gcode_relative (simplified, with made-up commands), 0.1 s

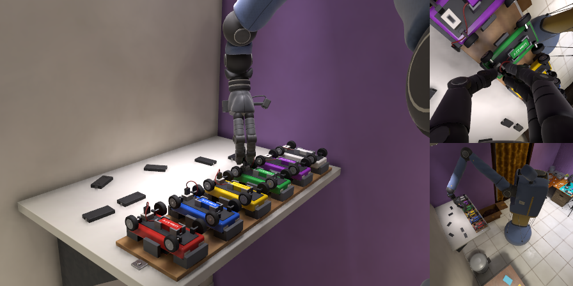R 243 -836 890, -7 30 -95, -7 95 31, 13, tips 0 -19 177, 15 17 178, -15 17 178. Base. Camera 356 109 1231, -4 -95 -31, -100 3 3

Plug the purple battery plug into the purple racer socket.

G91 G1 X0.2 Y0.2 Z0.6 A0.0 B0.0 C0.0 S13.4
